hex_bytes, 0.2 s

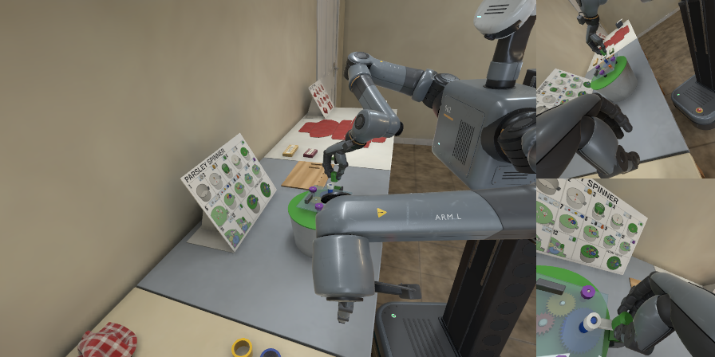R 188 460 864, -1 100 0, -60 0 80, 14, tips 16 30 123, 25 61 124, 6 60 124, -14 42 56. L 101 472 368, 1 100 -1, -9 -1 -100, 31, tips 17 -23 123, 26 -70 125, 6 -70 125, -13 -40 66. Base. Camera 662, -4 47 88, 100 7 0

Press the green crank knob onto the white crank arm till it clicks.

8047F7805800800800FFF7F88117F2800800800800800800800800800800800800800800800AF1800800800800800800800800800800800800800800800
